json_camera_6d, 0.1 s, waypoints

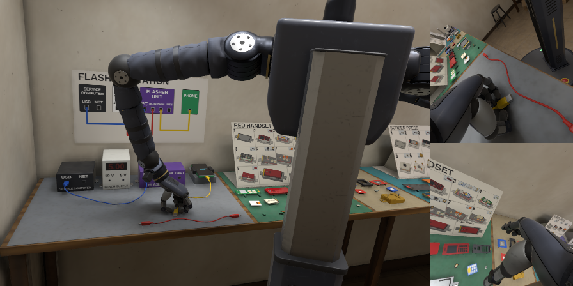R 479 -69 1231, -9 96 27, 18 -25 95, 96, tips 15 -12 123, 21 106 124, 4 106 125, -13 107 122, -28 104 102. L -139 251 1076, -8 96 27, -100 -8 -4, 14, tips 17 -26 106, 17 -68 108, 6 -43 74, -10 -40 66, -22 -39 60. Base. Camera 1341, 8 -96 -27
{"right": {"position": [0.479, -0.069, 1.231], "rotation": [-0.979, -0.130, 0.156, 0.184, -0.248, 0.951], "gripper": 0.096, "thumb": [0.015, -0.012, 0.123], "index": [0.021, 0.106, 0.124], "middle": [0.004, 0.106, 0.125], "ring": [-0.013, 0.107, 0.122], "little": [-0.028, 0.104, 0.102]}, "left": {"position": [-0.139, 0.251, 1.076], "rotation": [0.016, 0.276, -0.961, -0.996, -0.075, -0.038], "gripper": 0.014, "thumb": [0.017, -0.026, 0.106], "index": [0.017, -0.068, 0.108], "middle": [0.006, -0.043, 0.074], "ring": [-0.010, -0.040, 0.066], "little": [-0.022, -0.039, 0.060]}, "base": [0.000, 0.000, 0.000]}

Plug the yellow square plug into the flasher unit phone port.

{"right": {"position": [0.479, -0.069, 1.232], "rotation": [-0.976, -0.133, 0.170, 0.199, -0.249, 0.948], "gripper": 0.096, "thumb": [0.015, -0.012, 0.123], "index": [0.021, 0.106, 0.124], "middle": [0.004, 0.106, 0.125], "ring": [-0.013, 0.107, 0.122], "little": [-0.028, 0.104, 0.102]}, "left": {"position": [-0.139, 0.255, 1.077], "rotation": [0.022, 0.268, -0.963, -0.996, -0.074, -0.043], "gripper": 0.015, "thumb": [0.017, -0.026, 0.107], "index": [0.018, -0.068, 0.108], "middle": [0.006, -0.044, 0.074], "ring": [-0.010, -0.040, 0.066], "little": [-0.021, -0.039, 0.060]}, "base": [0.000, 0.000, 0.000]}
